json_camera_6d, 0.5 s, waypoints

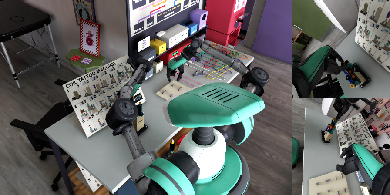R 148 -94 1395, 0 76 64, -98 13 -16, 15, tips 15 26 125, 15 68 125, 6 43 74, -10 40 66, -21 39 59. L -94 32 1273, 4 75 67, 81 -41 41, 2, tips 14 -34 125, 16 -58 126, 6 -45 64, -10 -42 57, -22 -41 52. Base. Camera 1950, 0 -76 -65
{"right": {"position": [0.148, -0.094, 1.395], "rotation": [0.206, 0.630, -0.749, -0.979, 0.135, -0.155], "gripper": 0.015, "thumb": [0.015, 0.026, 0.125], "index": [0.015, 0.068, 0.125], "middle": [0.006, 0.043, 0.074], "ring": [-0.010, 0.040, 0.066], "little": [-0.021, 0.039, 0.059]}, "left": {"position": [-0.094, 0.032, 1.273], "rotation": [-0.580, -0.525, 0.623, 0.813, -0.412, 0.411], "gripper": 0.002, "thumb": [0.014, -0.034, 0.125], "index": [0.016, -0.058, 0.126], "middle": [0.006, -0.045, 0.064], "ring": [-0.010, -0.042, 0.057], "little": [-0.022, -0.041, 0.052]}, "base": [0.000, 0.000, 0.000]}

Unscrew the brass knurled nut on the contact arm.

{"right": {"position": [0.148, -0.094, 1.394], "rotation": [0.206, 0.630, -0.749, -0.979, 0.135, -0.155], "gripper": 0.014, "thumb": [0.015, 0.026, 0.125], "index": [0.015, 0.068, 0.125], "middle": [0.006, 0.043, 0.074], "ring": [-0.010, 0.040, 0.065], "little": [-0.021, 0.039, 0.059]}, "left": {"position": [-0.094, 0.033, 1.274], "rotation": [-0.580, -0.524, 0.623, 0.813, -0.412, 0.411], "gripper": 0.008, "thumb": [0.014, -0.030, 0.125], "index": [0.015, -0.062, 0.126], "middle": [0.006, -0.045, 0.064], "ring": [-0.011, -0.042, 0.057], "little": [-0.021, -0.040, 0.053]}, "base": [0.000, 0.000, 0.000]}
